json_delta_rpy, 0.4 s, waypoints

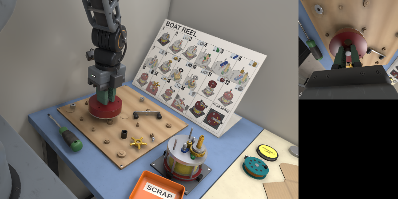R 464 169 74, 1 0 -100, 100 1 1, 17. Base. Camera 58 -277 455, 70 49 -52, 64 -75 15

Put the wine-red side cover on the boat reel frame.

{"arm": {"position": {"x": 1.0, "y": -21.3, "z": 26.4}, "rotation": {"roll": -0.1, "pitch": 0.1, "yaw": 13.8}, "grip": 0.11}, "base": {"forward": 0.2, "left": 0.0, "turn_left": 0.0}}
